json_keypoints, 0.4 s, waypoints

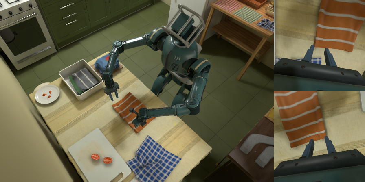R 559 -122 866, 3 32 -95, 100 1 3, 36. L 557 170 866, 3 -19 -98, -100 -1 -3, 36. Base. Camera 972 652 2180, -37 -45 -82, -78 63 1
{"right": {"points": [555.7, -160.6, 979.9, 530.6, -122.2, 865.5, 586.9, -121.5, 867.2]}, "left": {"points": [553.6, 192.6, 984.1, 529.5, 169.7, 865.5, 585.0, 170.1, 867.1]}, "base": [0.0, 0.0, 0.000]}

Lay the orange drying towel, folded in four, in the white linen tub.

{"right": {"points": [529.7, -161.7, 986.0, 503.5, -119.8, 871.7, 569.4, -128.2, 872.9]}, "left": {"points": [556.0, 180.3, 990.7, 526.9, 166.7, 870.5, 591.8, 158.0, 873.7]}, "base": [0.1, 0.0, 0.000]}
